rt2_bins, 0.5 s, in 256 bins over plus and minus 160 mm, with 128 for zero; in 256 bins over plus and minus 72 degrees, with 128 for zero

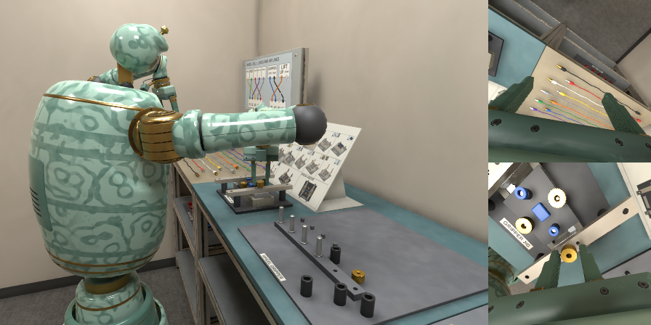R 455 -166 89, 0 -1 -100, 72 -69 0, 31. L 378 299 273, 21 0 -98, -1 100 0, 110. Base. Camera -214 -864 388, 63 74 -24, 76 -65 0

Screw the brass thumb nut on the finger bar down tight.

0 128 129 129 128 128 229 184 128 128 128 128 128 128 0 128 128 128
